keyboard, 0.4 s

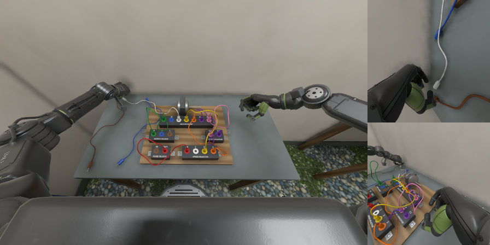R 263 437 334, -54 80 -25, -40 1 92, 12, tips 17 28 106, 17 66 108, 6 44 74, -10 41 66, -21 39 60. L -386 560 571, -52 79 33, -60 -6 -80, 12, tips 18 -28 106, 17 -67 108, 6 -43 74, -10 -40 66, -22 -39 60. Base. Head 0 56. Camera 588, 0 83 56, 100 0 0

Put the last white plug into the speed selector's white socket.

L> a1 f5 w1
